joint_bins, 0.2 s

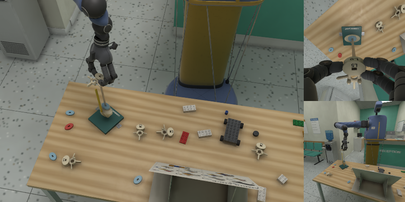R joints 97 86 -110 132 -75 -25 88, 527 -540 312, 25 -14 -96, 68 73 8, 38, tips 0 -34 159, 15 28 160, -15 25 159. Torso joints 858. Base. Camera 1376 -249 1415, -56 -5 -83, -6 100 -1

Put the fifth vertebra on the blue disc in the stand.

127 124 127 125 126 128 131 39 128 128 128 128 128 128 128 128 128 128 128 128 128
